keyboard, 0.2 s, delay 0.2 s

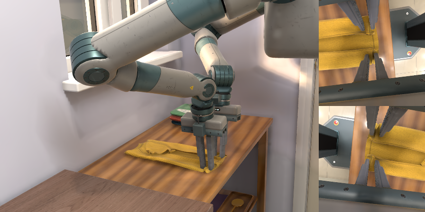R 171 487 1115, -7 99 -12, -87 0 49, 17. L 124 487 1032, 7 99 12, 87 0 -49, 16. Base. Camera 1285, -1 27 96, 100 5 0

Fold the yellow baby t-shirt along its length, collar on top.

R> a1 x5 L> w1 x4
